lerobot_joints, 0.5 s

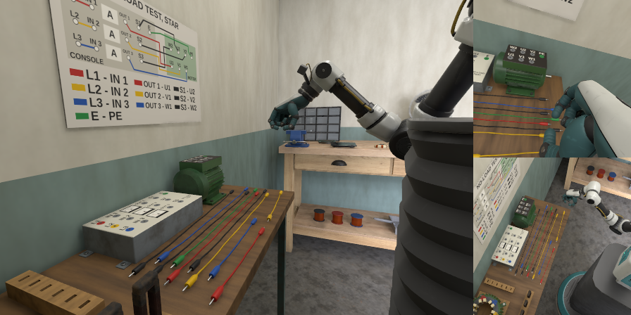R joints 18 23 120 30 -93 30, 495 -265 256, 6 31 -95, 99 -14 2, 7, tips 17 31 106, 18 63 108, 6 43 74, -10 40 66, -22 39 59. Torso joints 428. Base. Camera 162 483 306, 56 -81 -17, -82 -57 -2
{"j1.pos": 17.6, "j2.pos": 23.1, "j3.pos": 120.3, "j4.pos": 30.2, "j5.pos": -92.6, "j6.pos": 29.7, "grip.pos": 8, "thumb_x.pos": 17.5, "thumb_y.pos": 30.8, "thumb_z.pos": 106.4, "index_x.pos": 17.6, "index_y.pos": 63.2, "index_z.pos": 108.1, "middle_x.pos": 6.4, "middle_y.pos": 43.2, "middle_z.pos": 74.2, "ring_x.pos": -9.8, "ring_y.pos": 39.9, "ring_z.pos": 65.7, "little_x.pos": -21.6, "little_y.pos": 39.2, "little_z.pos": 59.1, "t1.pos": 428.4, "forward.pos": 0.0, "left.pos": 0.0, "turn_left.pos": 0.0}

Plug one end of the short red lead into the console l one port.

{"j1.pos": 20.4, "j2.pos": 13.3, "j3.pos": 119.5, "j4.pos": 24.9, "j5.pos": -95.9, "j6.pos": 30.2, "grip.pos": 8, "thumb_x.pos": 17.5, "thumb_y.pos": 30.7, "thumb_z.pos": 106.8, "index_x.pos": 17.4, "index_y.pos": 63.4, "index_z.pos": 108.1, "middle_x.pos": 6.3, "middle_y.pos": 43.2, "middle_z.pos": 74.3, "ring_x.pos": -9.9, "ring_y.pos": 39.9, "ring_z.pos": 65.8, "little_x.pos": -21.5, "little_y.pos": 39.2, "little_z.pos": 59.1, "t1.pos": 428.4, "forward.pos": 0.0, "left.pos": 0.0, "turn_left.pos": 0.0}
